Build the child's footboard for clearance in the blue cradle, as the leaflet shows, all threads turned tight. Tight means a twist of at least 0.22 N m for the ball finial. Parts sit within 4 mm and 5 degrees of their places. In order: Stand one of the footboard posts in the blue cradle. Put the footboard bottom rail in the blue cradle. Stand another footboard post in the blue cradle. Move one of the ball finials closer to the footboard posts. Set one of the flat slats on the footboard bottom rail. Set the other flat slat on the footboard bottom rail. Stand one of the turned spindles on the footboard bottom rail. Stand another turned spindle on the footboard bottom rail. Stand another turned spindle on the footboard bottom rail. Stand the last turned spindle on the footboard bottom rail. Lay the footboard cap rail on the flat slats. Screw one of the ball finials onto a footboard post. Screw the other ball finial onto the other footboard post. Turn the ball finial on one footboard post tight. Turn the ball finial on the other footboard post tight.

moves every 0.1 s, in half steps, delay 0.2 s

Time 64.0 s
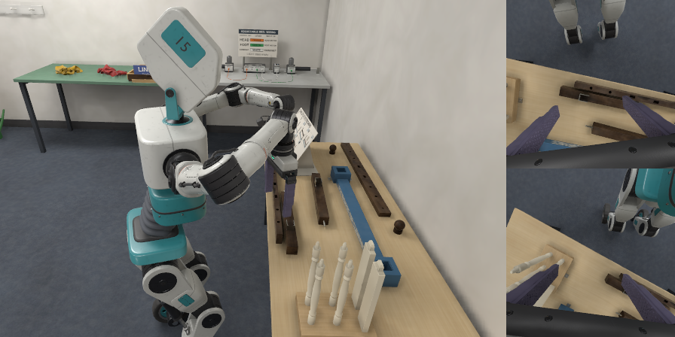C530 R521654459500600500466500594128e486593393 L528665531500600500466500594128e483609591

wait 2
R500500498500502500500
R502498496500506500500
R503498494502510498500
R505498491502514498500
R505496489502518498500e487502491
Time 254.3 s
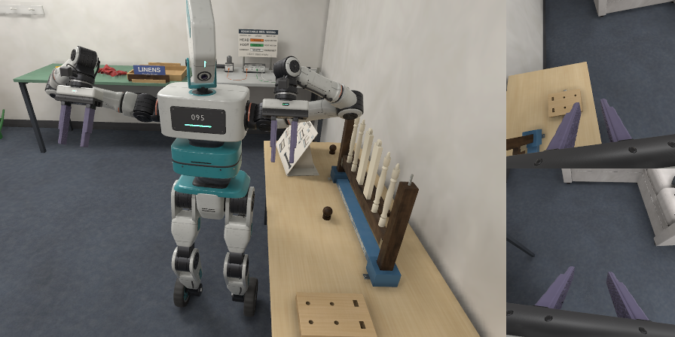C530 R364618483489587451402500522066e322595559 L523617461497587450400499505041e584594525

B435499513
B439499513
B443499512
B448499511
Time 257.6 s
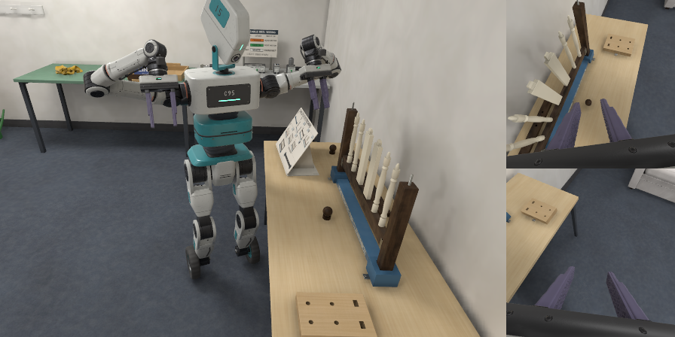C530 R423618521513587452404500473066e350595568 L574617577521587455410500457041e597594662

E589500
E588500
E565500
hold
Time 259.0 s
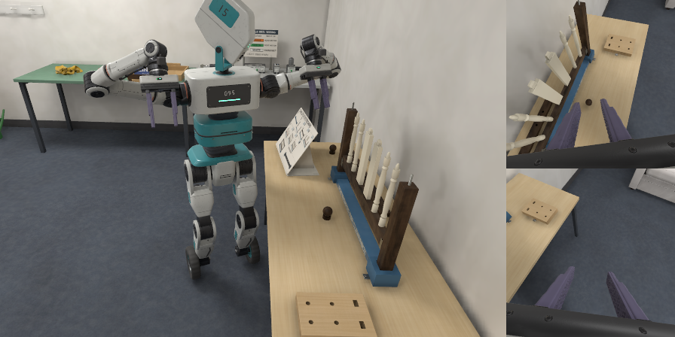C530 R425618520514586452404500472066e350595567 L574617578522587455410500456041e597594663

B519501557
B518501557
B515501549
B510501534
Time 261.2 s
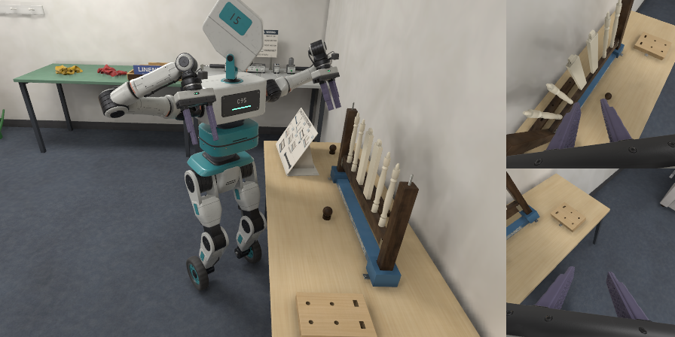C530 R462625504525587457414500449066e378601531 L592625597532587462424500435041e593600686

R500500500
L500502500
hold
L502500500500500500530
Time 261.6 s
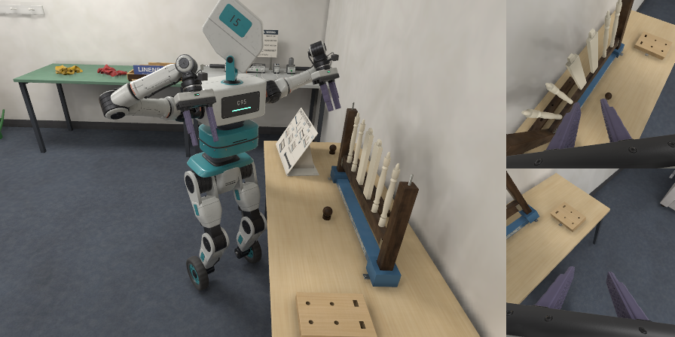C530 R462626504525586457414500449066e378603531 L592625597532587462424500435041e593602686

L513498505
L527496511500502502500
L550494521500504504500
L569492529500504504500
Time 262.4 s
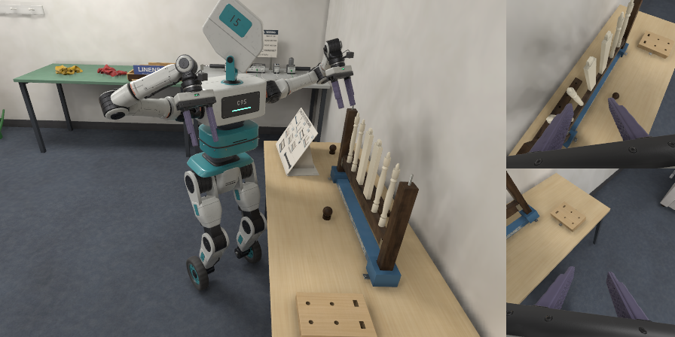C530 R462626504525587457414500449066e378603531 L610623605527588460421497439071e593609691

L591506545500506502500
L589510545500508502500
L583516544500508502500
L577524545500508502500
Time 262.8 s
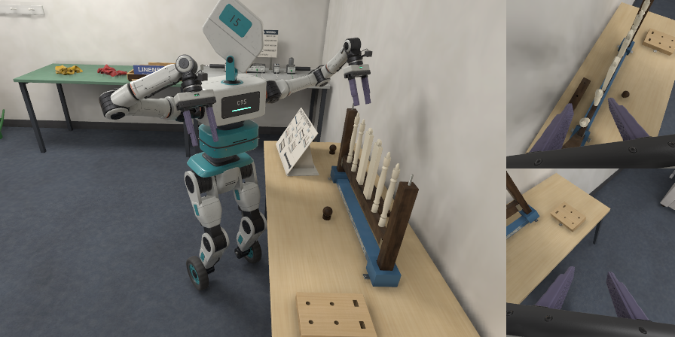C530 R462626504525586457414500449066e378603531 L630624614522589459418494444071e593613693

L573532545502508500500
L567540547502508500500
L561548548502510500500
L555556547502510500500
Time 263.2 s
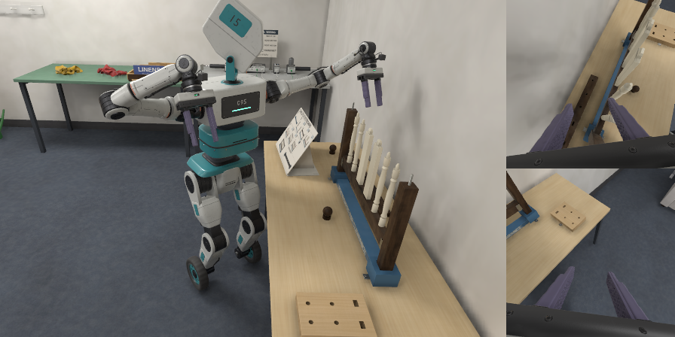C530 R462626504525586457414500449066e378603531 L647630624517589458414492450071e593615694

L547564546502510498500
L541570546504512498500
L535574545504512498500
L529578543504512498500
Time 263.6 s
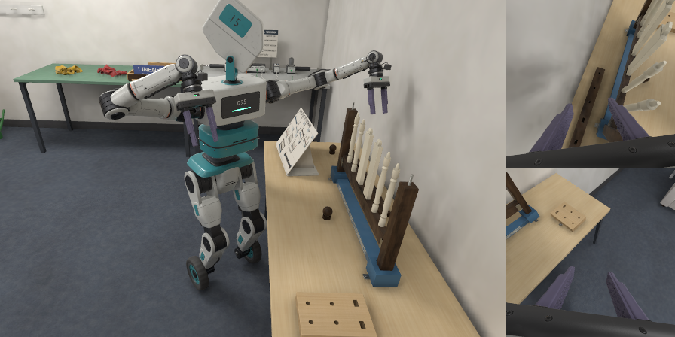C530 R462626504525586457414500449066e378603531 L658643635513590458410493457071e592618695

L522582542504512498500
L518586540504512498500
L512590539504514498500
L508590537506514497500
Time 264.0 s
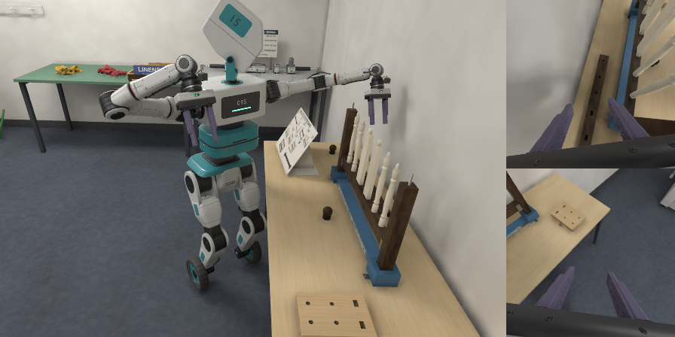C530 R462626504525587457414500449066e378603531 L664661645509591460406495466071e591621697

L504594536506514497500
L501594534504514498500
L499594532504514496500
L497592530506514495500
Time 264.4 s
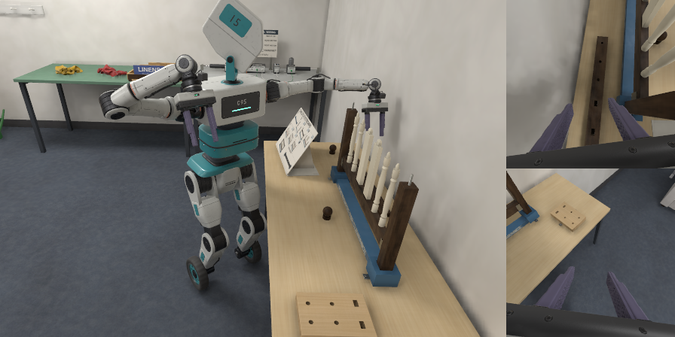C530 R462626504525587457414500449066e378603531 L666682653506592462403497477071e590624700

L493592527506514497500
L492594525506514497500
L492596525506514495500
L492594521506512495500
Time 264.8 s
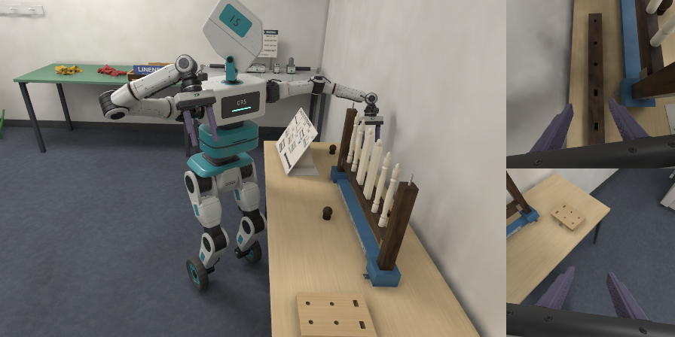C530 R462626504525587457414500449066e378603531 L665703659504594465401500488071e590626700

L492590517506512497500
L493584511504510498500
L494568505502506498500
L496548498502504498500
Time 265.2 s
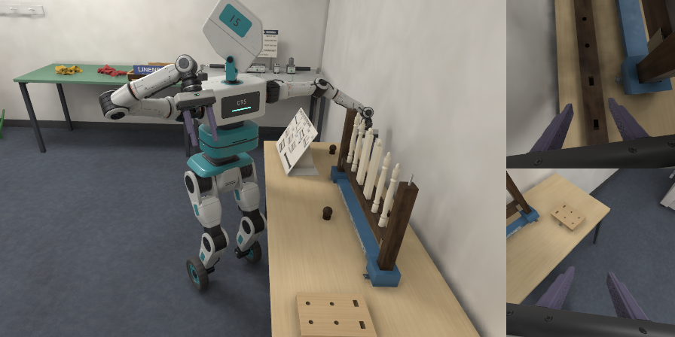C530 R462626504525586457414500449066e378603531 L663724663503595468400503498071e593628695

L500528496
L500514498
L500504498
hold
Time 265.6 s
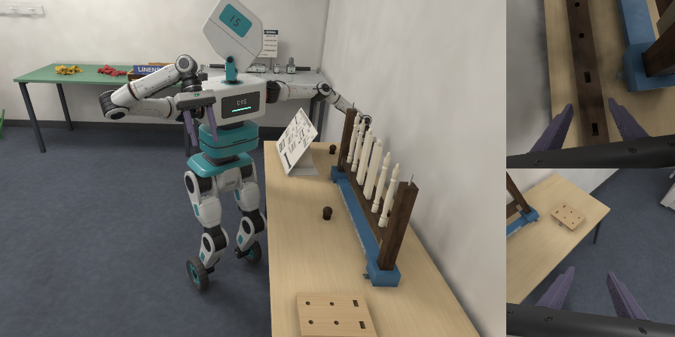C530 R462626504525587457414500449066e378603531 L662733663503595469400504501071e595631689

hold
hold
L502506500
L502514498
L499526492
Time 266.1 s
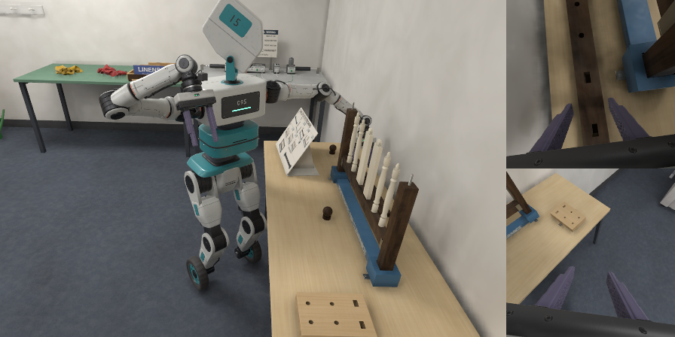C530 R462626504525587457414500449066e378603531 L662734663503595469400504501071e595631689

L501534490
L501532490
L501524492
L500514496
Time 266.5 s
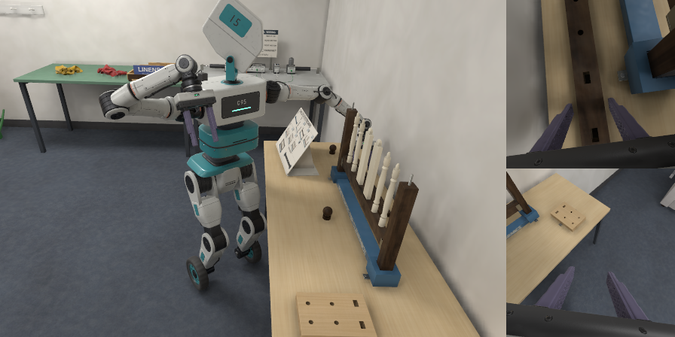C530 R462626504525587457414500449066e378603531 L662739662503595469400504501071e596635685

hold
L500500500
hold
L500500500500500502460
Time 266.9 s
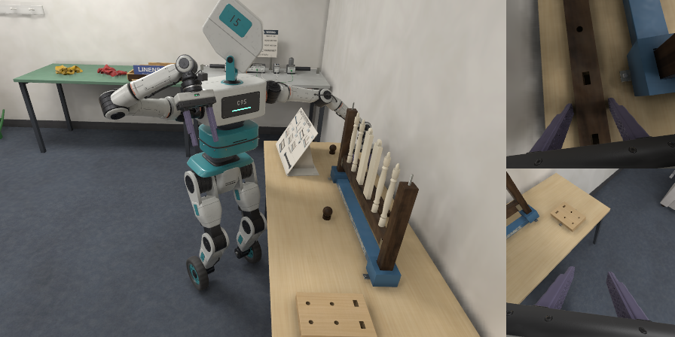C530 R462626504525587457414500449066e378603531 L662742661503595469400504501071e597638683

L500500500500500502460
L500500500500500500460
hold
L500500500500500500460
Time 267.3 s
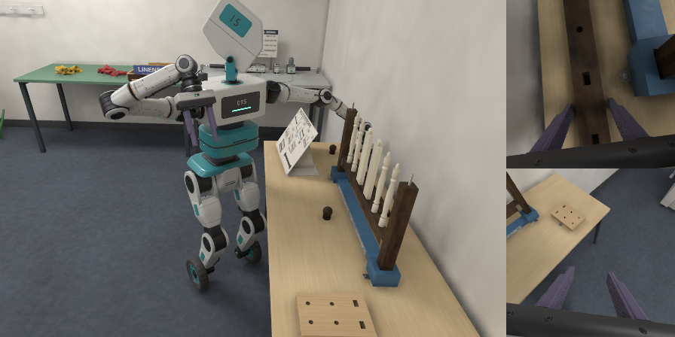C530 R462626504525587457414500449066e378603531 L662742661503595469400503501071e597638682

L500500500500500500490
L500500500500500500490
L500500500500500500490
hold
hold
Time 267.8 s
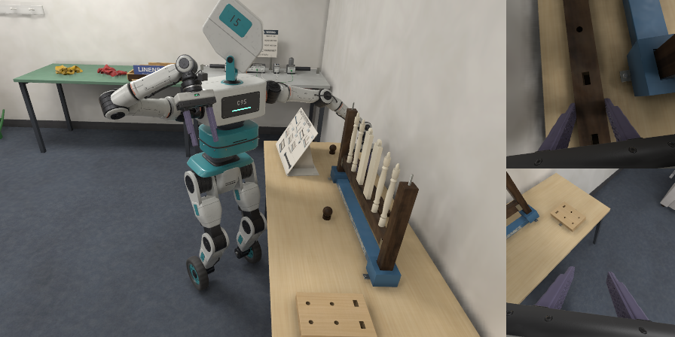C530 R462626504525587457414500449066e378603531 L662742661503595469400503501056e597638682

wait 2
L500492500
L500482500
L500466500
L500452498
L500438496
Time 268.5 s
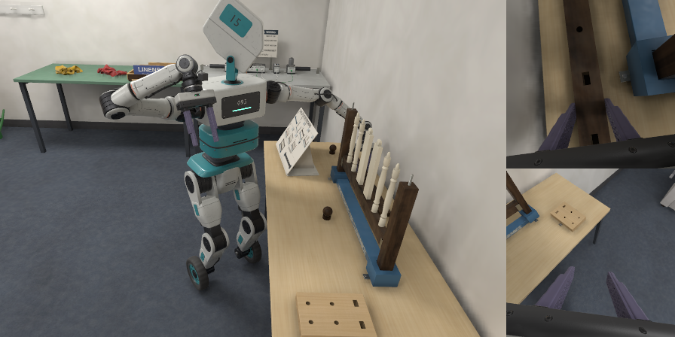C530 R462626504525587457414500449066e378603531 L662740661503595470400503501056e597637683

L499430490
L500424480
L501418470496502498500
L500414462
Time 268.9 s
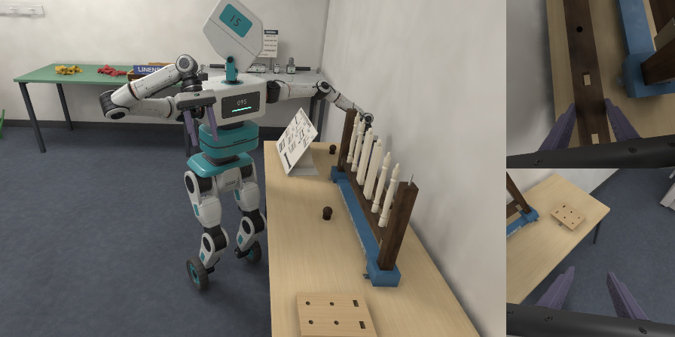C530 R462626504525587457414500449066e378603531 L662727659503595470400503501056e595629691

L500412456498502498500
L501412452498504498500
L501412452
L499414452496504500500
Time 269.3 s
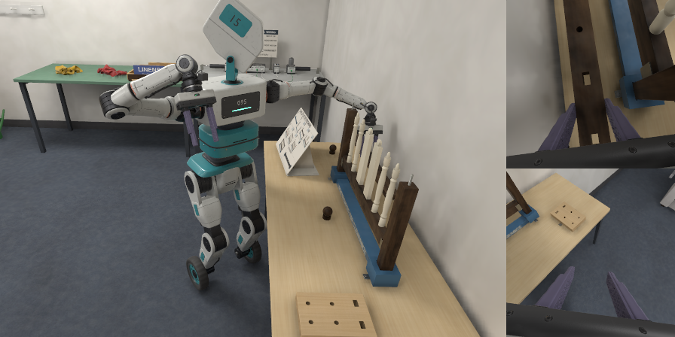C530 R462626504525587457414500449066e378603531 L663708651504595470400505502056e592626697

L499416452496504498500
L499416452
L499414450498504498500
L499414452
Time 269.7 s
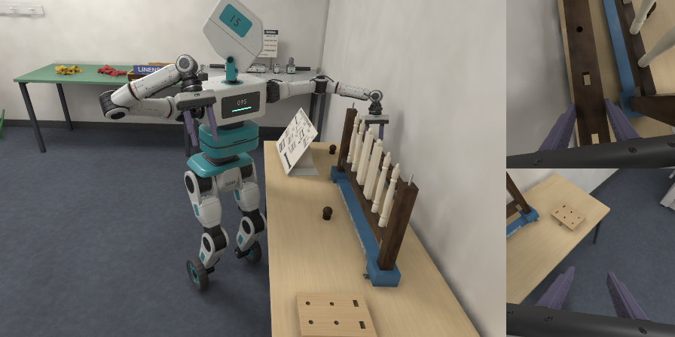C530 R462626504525587457414500449066e378603531 L663690641504595469400506505056e593624695

L499414454
L499412454498502500500
L497410454e510466461
L493410452498502498500
